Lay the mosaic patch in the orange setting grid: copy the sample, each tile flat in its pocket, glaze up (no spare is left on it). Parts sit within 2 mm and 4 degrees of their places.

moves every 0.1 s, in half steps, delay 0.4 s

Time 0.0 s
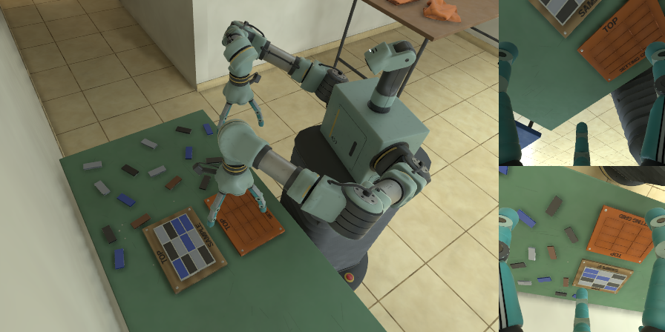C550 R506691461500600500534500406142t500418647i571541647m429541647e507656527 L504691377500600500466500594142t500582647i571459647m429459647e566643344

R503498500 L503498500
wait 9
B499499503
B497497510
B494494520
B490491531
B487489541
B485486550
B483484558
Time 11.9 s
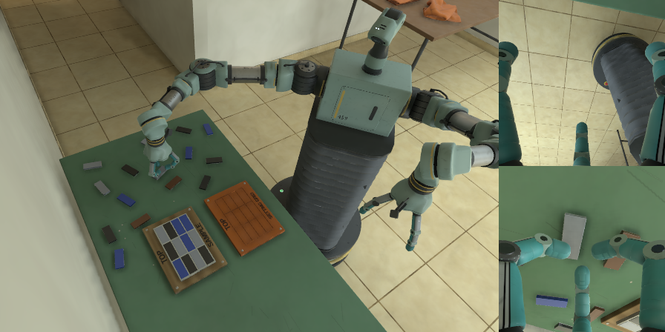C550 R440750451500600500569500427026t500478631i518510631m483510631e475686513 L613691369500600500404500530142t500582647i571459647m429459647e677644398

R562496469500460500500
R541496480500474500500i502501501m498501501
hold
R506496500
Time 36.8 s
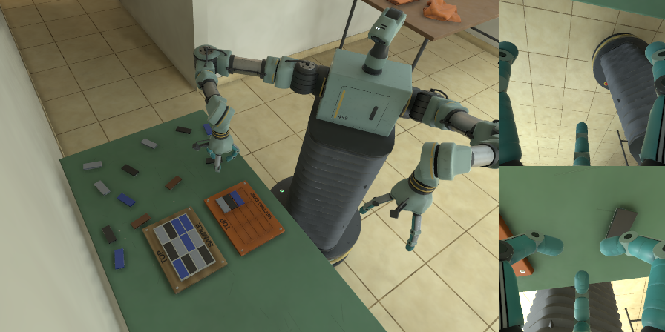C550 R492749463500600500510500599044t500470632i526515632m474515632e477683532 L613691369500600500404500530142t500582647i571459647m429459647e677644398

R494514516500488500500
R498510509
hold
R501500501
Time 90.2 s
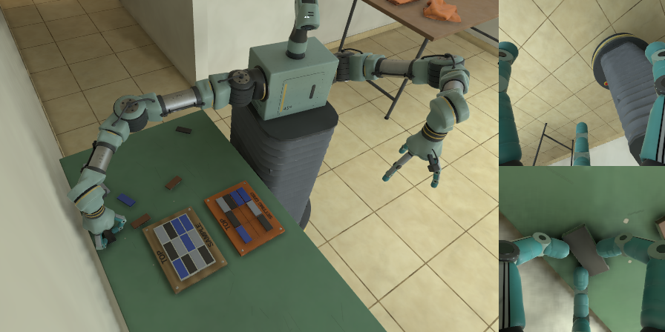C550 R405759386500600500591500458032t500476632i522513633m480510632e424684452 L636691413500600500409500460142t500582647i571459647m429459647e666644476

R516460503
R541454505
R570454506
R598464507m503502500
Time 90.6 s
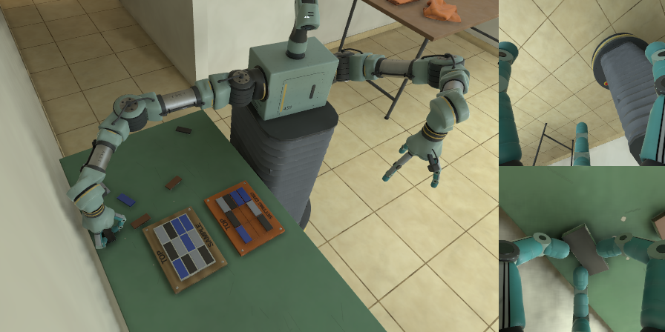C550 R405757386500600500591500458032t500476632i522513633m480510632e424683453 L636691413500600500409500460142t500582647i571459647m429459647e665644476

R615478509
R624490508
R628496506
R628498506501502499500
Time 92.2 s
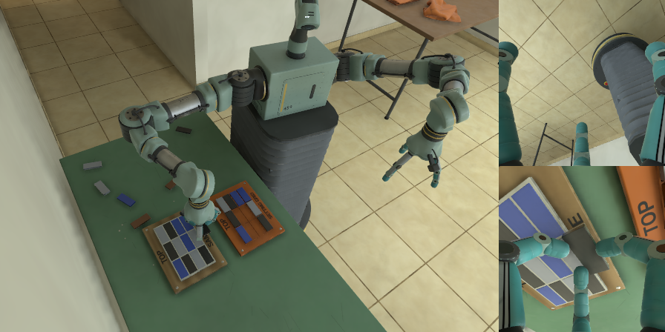C550 R483748391500600500590500456032t500476632i522512632m480510632e431683440 L636691413500600500409500460142t500582647i571459647m429459647e665644476

R598504507
R574510507501502499500
R551510505
R530510505
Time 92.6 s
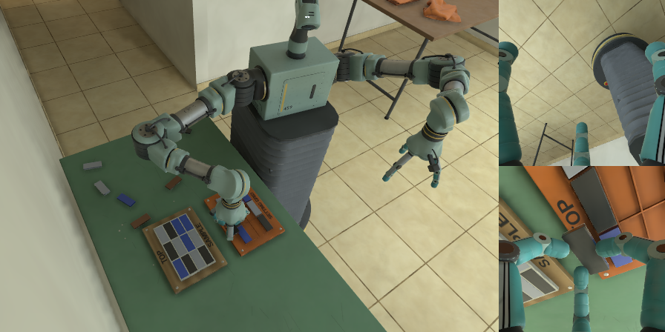C550 R504749392499600500589501455032t500476632i522512632m480510632e443685426 L636691413500600500409500460142t500582647i571459647m429459647e666644476

R516506503499500499500
hold
R501500501
hold
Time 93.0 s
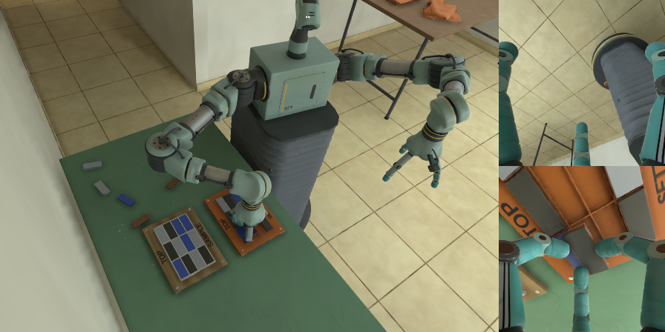C550 R520751393500600501589501455032t500476632i522512632m480510632e453687417 L636691413500600500409500460142t500582647i571459647m429459647e665644476

hold
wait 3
R500504503
R500512503e503498497
R500514503e507498495
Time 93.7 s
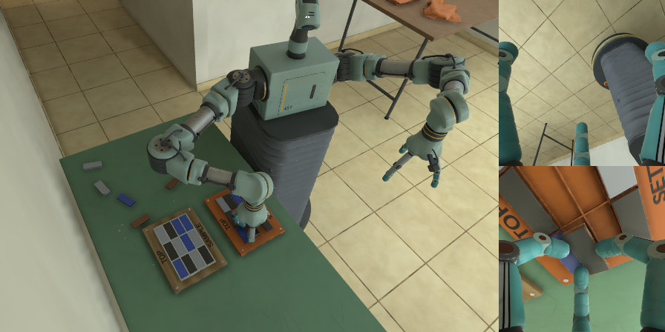C550 R521752393500600500589500455032t500476632i522512632m480510632e455688416 L636691413500600500409500460142t500582647i571459647m429459647e665644476

R500508503i496498498m502501499e505504497
R500504503t500501500i499499500m501500500e504508498
Rt500499500i501500500m499500500e504508498
R500500503t500497500i502501500m498501500
Rt500496500i502501500m497502500
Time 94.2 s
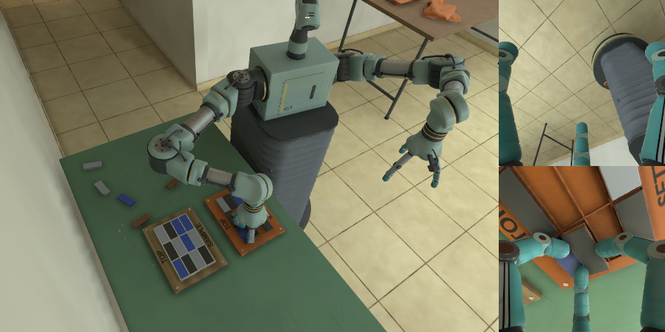C550 R521754393500600500589500455032t500476632i522512632m480510632e455688416 L636691413500600500409500459142t500582647i571459647m429459647e665644476

hold
Ri500500499
Ri499500500
Rm499501500
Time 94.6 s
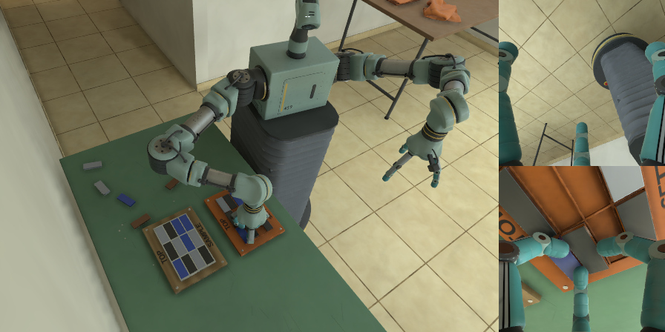C550 R521755393500600500589500455033t500475632i524513633m480510632e455689416 L636691413500600500409500460142t500582647i571459647m429459647e666644476

hold
Rt500497500i502501500m495503500
R501490501t500496500m496503500
R500482503m497503501
R492474506t500499500i501501500
R478470513500502500500
R453470525500508500500t500501500
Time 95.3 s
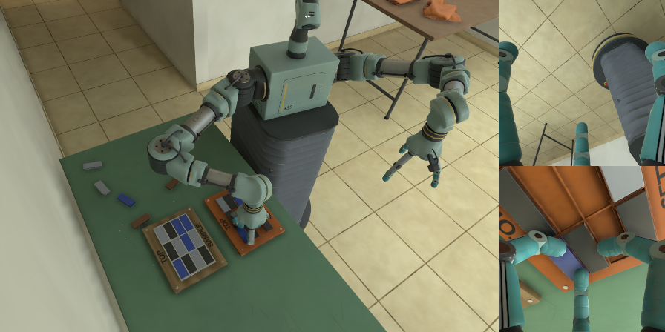C550 R521755393500600500589500455039t500472632i524514633m476512632e455689416 L636691413500600500409500459142t500582647i571459647m429459647e666644476

R430474537500512500500
R408482544500514500500
R395490549500516500500
R388496554500518500500
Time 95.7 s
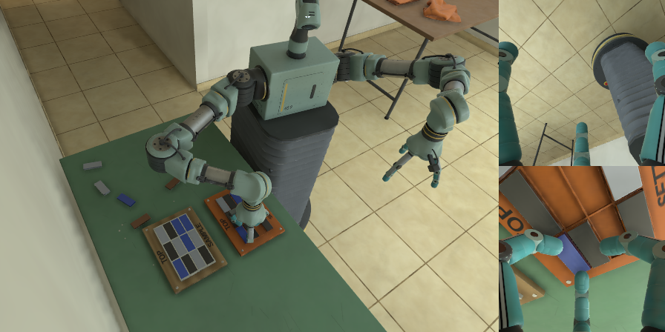C550 R519752393500600500589500454045t500469632i526515633m473515633e453687417 L636691413500600500409500460142t500582647i571459647m429459647e666644476

R390498555500518500500
R390498555501518501500
R388496554501518501500
R388496554501518501500e446488615
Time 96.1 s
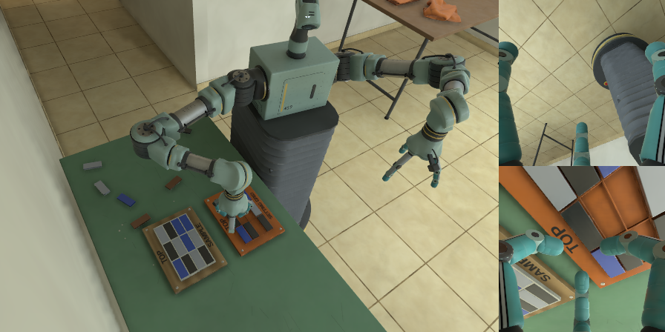C550 R506749399500600500586500448045t500469632i526515633m473515633e439685430 L636691413500600500409500460142t500582647i571459647m429459647e666644476

R388498554499518501500e455492618
R390498555499518501500e465496618
R388496554500518500500e474490616
R388496554500518500500
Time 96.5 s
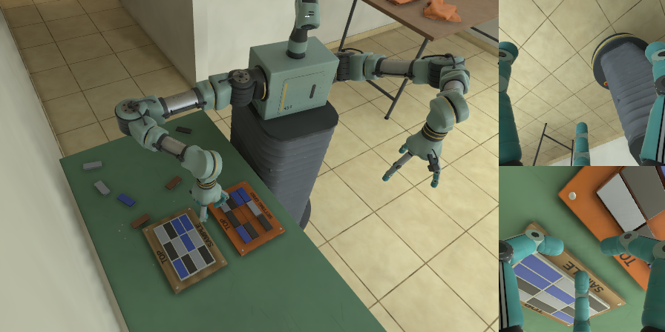C550 R482749410500600500578500437045t500469632i526515633m473515633e425682450 L636691413500600500409500459142t500582647i571459647m429459647e666644476

R388498554501518501500
R390498552501518501500
R388498554501518501500
R388496554499518501500e505492582
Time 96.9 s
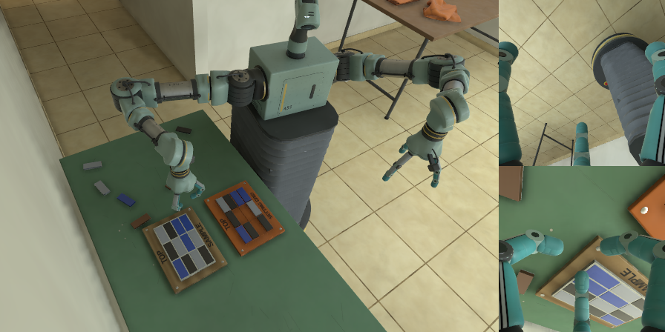C550 R461748419500600500570500429045t500469632i526515633m473515633e417681474 L636690413500600500409500459142t500582647i571459647m429459647e665644476

R390496555499518501500
R388496554499518501500
R388498554500518500500
R388498554500518500500
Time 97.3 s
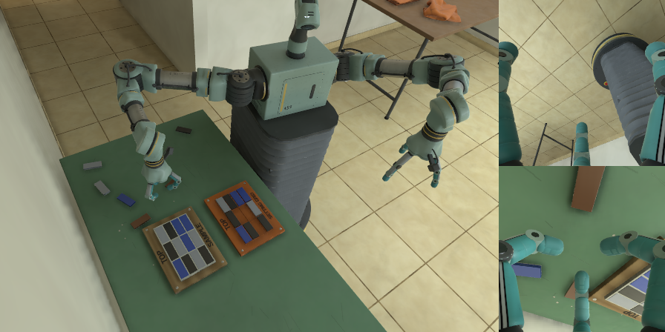C550 R440749428500600501561500421045t500469632i526515633m473515633e416677493 L636691413500600500409500459142t500582647i571459647m429459647e665644476

R388498554500518500500e508496534
R388496554500518503500e506500524
R388496554500518503500e504504517
R390496552500518503500
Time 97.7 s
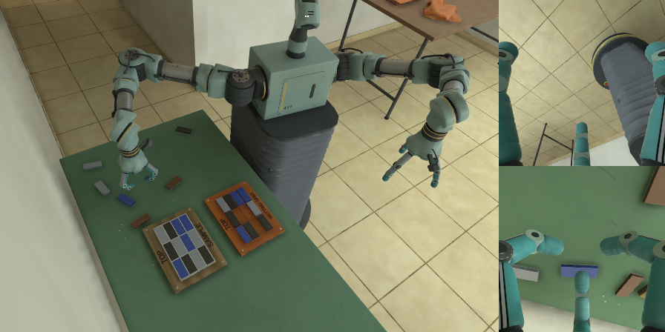C550 R419749437501600500552500414045t500469632i526515633m473515633e417676507 L636691413500600500409500460142t500582647i571459647m429459647e665644476

R391500553500518500500
R404506548500516500500
R418512542499514501500
R439518529500510503500
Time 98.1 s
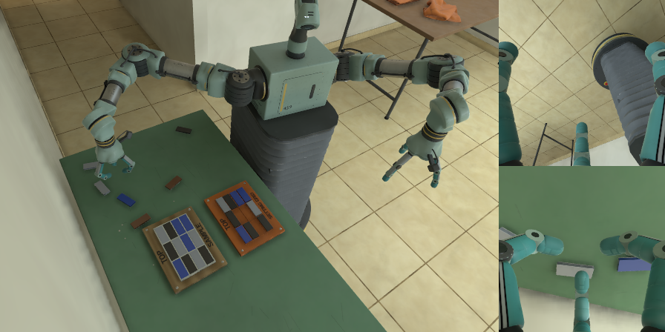C550 R398749447500600500542500409045t500469632i526515633m473515633e418675512 L636691413500600500409500460142t500582647i571459647m429459647e665644476

R460520521500506503500
R479516511501504501500
R492510506
R497504503
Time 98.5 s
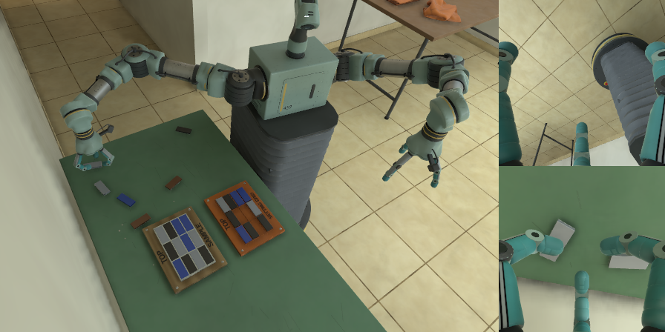C550 R379750455501600500532500405045t500469632i526515633m473515633e418676512 L636691413500600500409500460142t500582647i571459647m429459647e665644476

hold
hold
hold
R501514501
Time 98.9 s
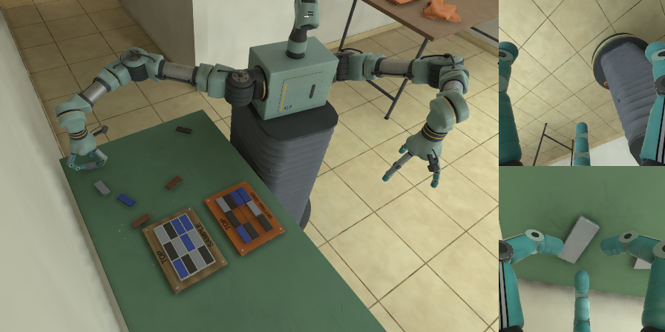C550 R374754457501600500529500404045t500469632i526515633m473515633e418678510 L636691413500600500409500460142t500582647i571459647m429459647e665644476

R501528501
R501530501
R501520501t500502500i496498500m504498500
Rt500509500
Rt500506500i496497500m505497500
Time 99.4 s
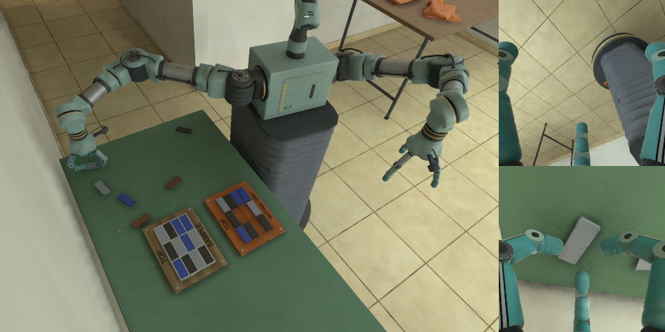C550 R373755457500600501528501404045t500469632i526515633m473515633e418679509 L636691413500600500409500459142t500582647i571459647m429459647e665644476

Rt500504500i496497500m505497500
Rt500498500i496497500
Rt500500499i498499499m502499499
Rt500502498i497498497m503498497
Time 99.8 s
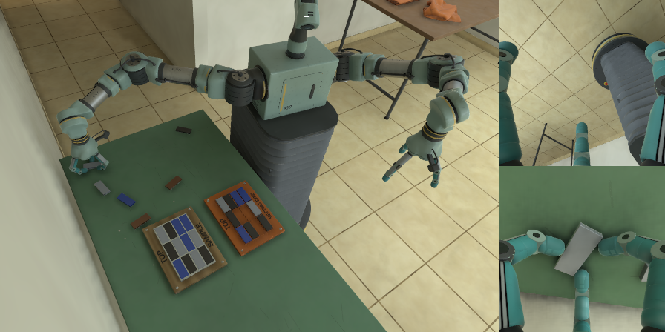C550 R373759457500600501528501404039t500473632i524514633m476514633e417682509 L636691413500600500409500460142t500582647i571459647m429459647e665644476

hold
R502496504t500504499i497498498m503497498
hold
hold
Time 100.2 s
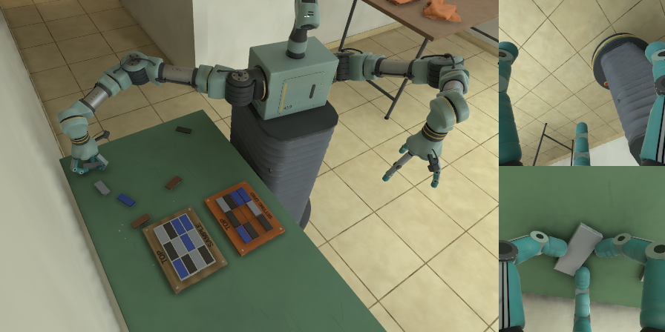C550 R374759457500600501529501404033t500474632i520512632m480512632e417682509 L636691413500600500409500459142t500582647i571459647m429459647e665644476

R501490501i499497500
R501480501
R506468500500496500500e502490504
R515460498499494501500
R540454488500484500500
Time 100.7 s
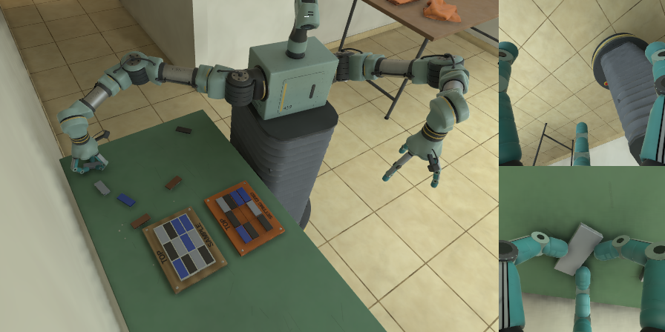C550 R374759457500600501529500404031t500474632i518512631m481512632e417682509 L636691413500600500409500460142t500582647i571459647m429459647e665644476

R567454479500476500500
R594466469500464500500
R608480465499460499500
R615492460499456499500
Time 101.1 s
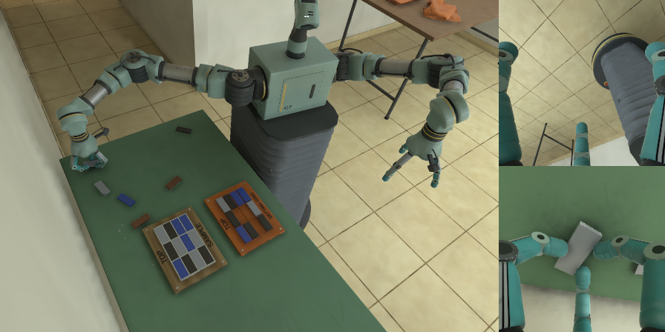C550 R375755457500600500530500405030t500474633i518512632m482512631e418680510 L636691413500600500409500460142t500582647i571459647m429459647e665644476

R617496459500456497500e498498493
R618498460500456500500
R618496460500456500500
R618496460499456499500
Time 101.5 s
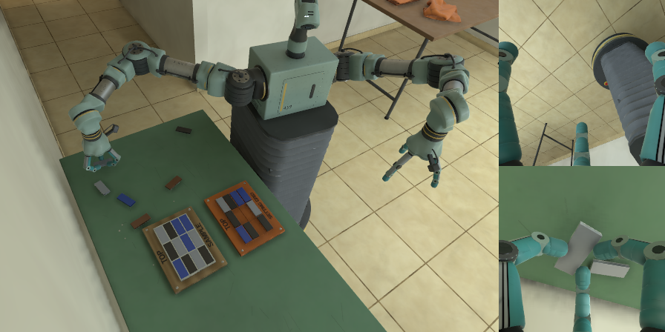C550 R390749452499600500549501413030t500474633i518512632m482512631e419674514 L636691413500600500409500460142t500582647i571459647m429459647e665644476

R618496460500456497500
R618498460500456497500e488506447
R617498462501456499500e488508436
R618496460500456500500e490510421
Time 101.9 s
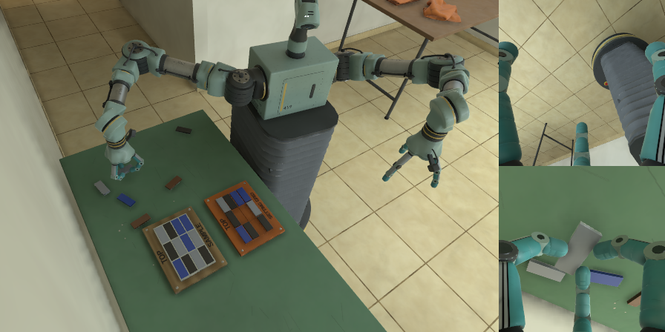C550 R411749444499600500571501430030t500474633i518512632m482512631e419673512 L636691413500600500409500460142t500582647i571459647m429459647e665644476

R617496462500456500500e491510414
R618496460499454499500
R615496460499456499500
R617498459499456499500
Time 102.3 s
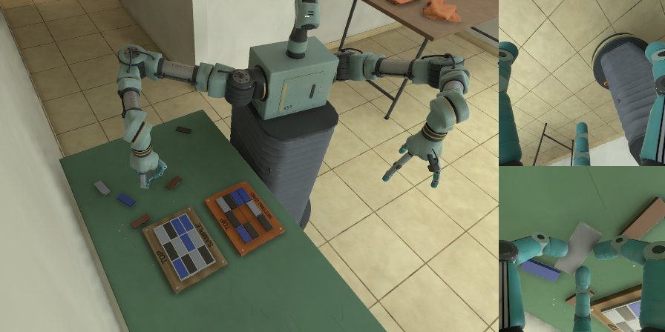C550 R433749437500600500588500453030t500474633i518512632m482512631e417673503 L636691413500600500409500460142t500582647i571459647m429459647e665644476

R618498460500456500500
R618498460501456499500
R618496460501456499500
R617496462500456497500
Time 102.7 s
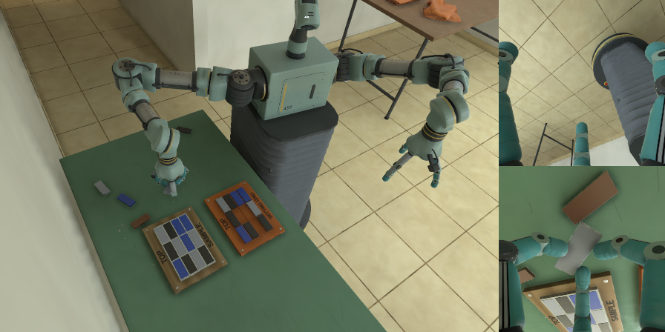C550 R455748429499600500598501480030t500474633i518512632m482512631e416675486 L636691413500600500409500460142t500582647i571459647m429459647e665644476

R617496462499456499500
R617498462499456499500
R615498460500456500500e579528372
R606500465500460500500
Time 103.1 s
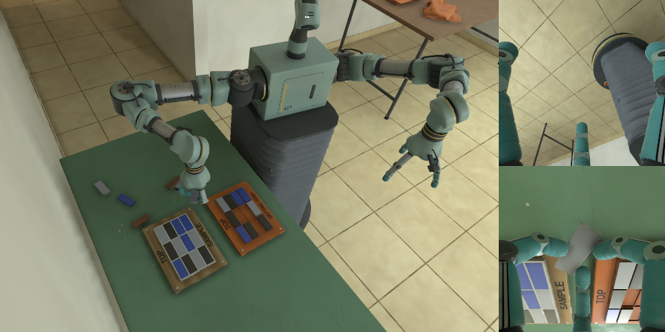C550 R474749423500600500600500505030t500474633i518512632m482512631e420680462 L636691413500600500409500460142t500582647i571459647m429459647e665644476

R590504470499466499500
R570510479499474499500
R550512486499480499500
R528510493
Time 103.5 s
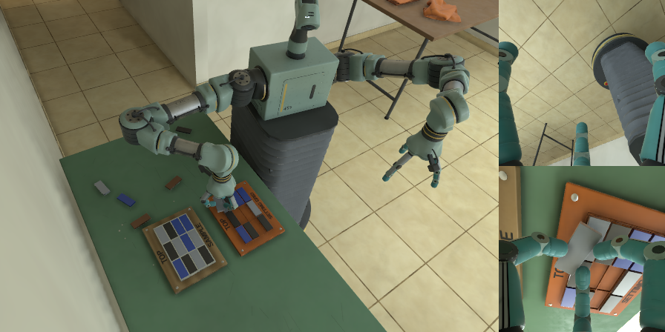C550 R499749414500600501593500536030t500474633i518512632m482512631e433686438 L636691413500600500409500459142t500582647i571459647m429459647e665644476

R514506496
R506502500500498500500
hold
hold
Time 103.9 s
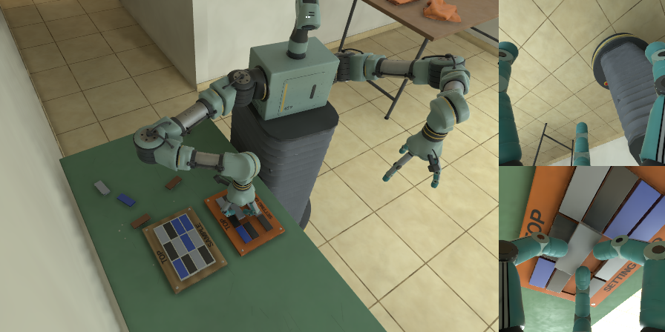C550 R513751410500600500585500553030t500474633i518512632m482512631e444689425 L636691413500600500409500460142t500582647i571459647m429459647e665644476

hold
R500506503
R500512503499502501500
R500514503
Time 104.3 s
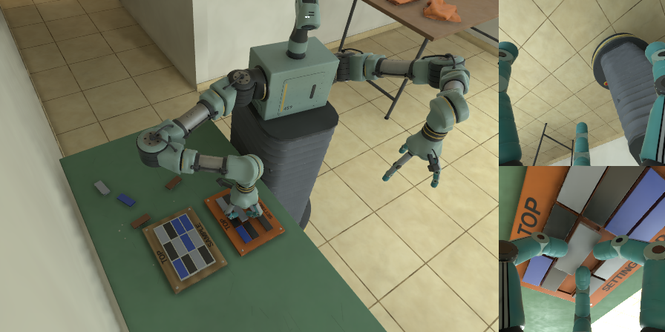C550 R515752409500600500584500555030t500474633i518512632m482512631e446689423 L636690413500600500409500460142t500582647i571459647m429459647e665644476

R500510503i499498499m501498499
R500506503t500502499i501499500m499499500
R500502503t500500499i504501500m496501500
R500500503t500498500i506502501m494502501
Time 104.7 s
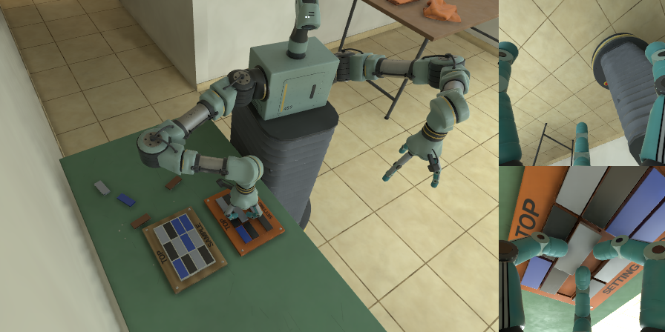C550 R515754409500600500584500554030t500474633i518512632m482512631e446690423 L636691413500600500409500459142t500582647i571459647m429459647e665644476

Rm494502501
Rt500497500
hold
hold
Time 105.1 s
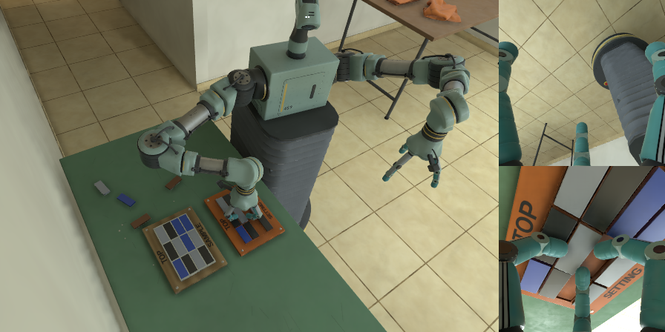C550 R515755409500600500584500554032t500474632i520512632m480512631e446691423 L636691413500600500409500460142t500582647i571459647m429459647e665644476

Rt500499501
Rt500499501
hold
Rt500499501
R501494501t500496501i502502500m498501500
R501486501
R495478503t500496501i502501500
R486472507t500500499
R464470511500498500500t500501499
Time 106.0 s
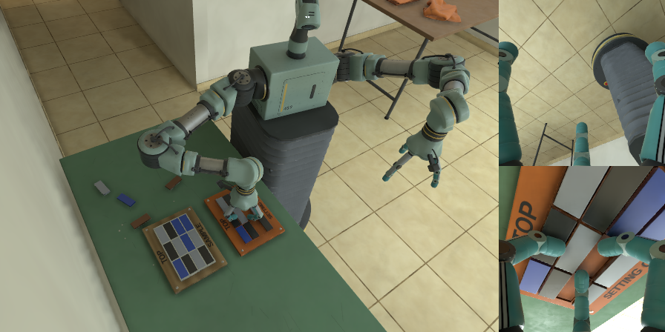C550 R515755409499600500584500554040t500472632i524514633m475514632e446691423 L636691413500600500409500460142t500582647i571459647m429459647e665644476

R437472517500496500500
R411478522500494500500t500501500
R393488528500494500500
R383494530500494500500
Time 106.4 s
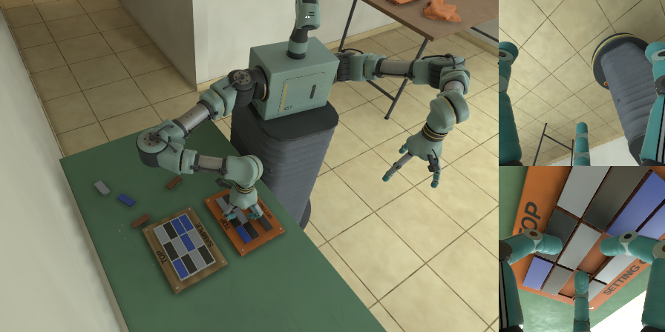C550 R513752409500600500584500554046t500468633i526515633m474515632e445690424 L636691413500600500409500460142t500582647i571459647m429459647e665644476

R380496530500494500500
R380496530500494500500
R380496530500494500500
R378498529500494500500e464480613
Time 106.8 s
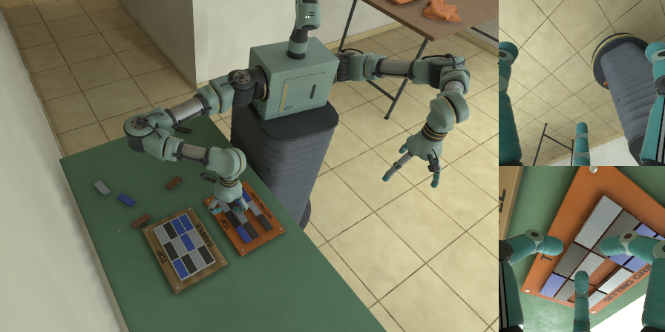C550 R501749412500600500583500556045t500469632i526515633m474515632e433685437 L636691413500600500409500460142t500582647i571459647m429459647e665644476

R378498529499494501500
R378498529499494501500
R379496531501494501500
R380496530501494501500
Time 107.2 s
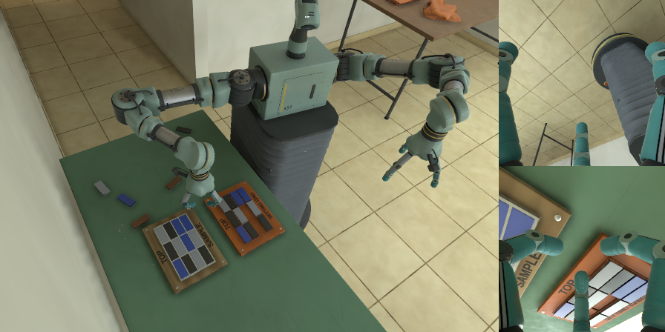C550 R476749417500600500580500560045t500469632i526515633m474515632e421680460 L636691413500600500409500459142t500582647i571459647m429459647e665644476

R380496530499494501500
R380498530499494501500e500488567
R379498531499494501500
R380496530500494500500
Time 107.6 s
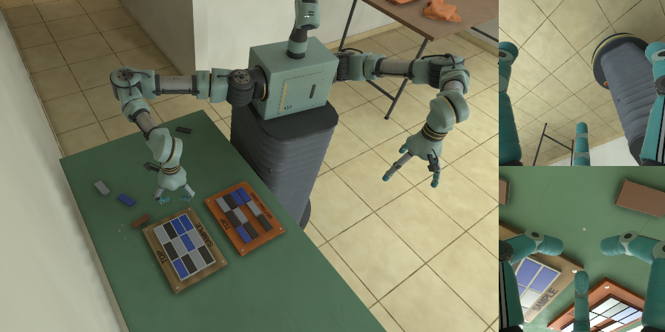C550 R453749422500600500578500563045t500469632i526515633m474515632e416676480 L636691413500600500409500459142t500582647i571459647m429459647e666644476

R378496529500494500500
R378496529499494501500
R378498529500494503500e502496513
R387502528500494503500e500504503
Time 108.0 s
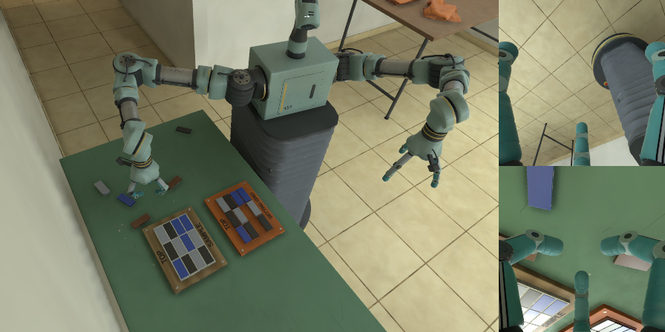C550 R431749426500600500575500566045t500469632i526515633m474515632e416672494 L636691413500600500409500460142t500582647i571459647m429459647e665644476

R402510526e498508493
R423516520499496501500e496514489
R444520515499496501500
R468518509
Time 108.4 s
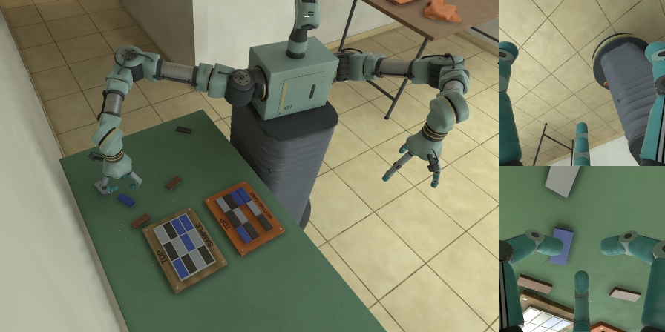C550 R408749431500600500573500569045t500469632i526515633m474515632e417670498 L636691413500600500409500460142t500582647i571459647m429459647e665644476

R485514505
hold
R500502503
hold
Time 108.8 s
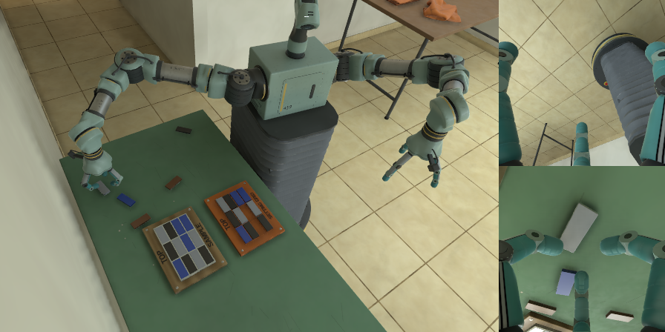C550 R392752434500600500571500571045t500469632i526515633m474515632e416672498 L636691413500600500409500460142t500582647i571459647m429459647e665644476

hold
hold
R501512501
R501524501
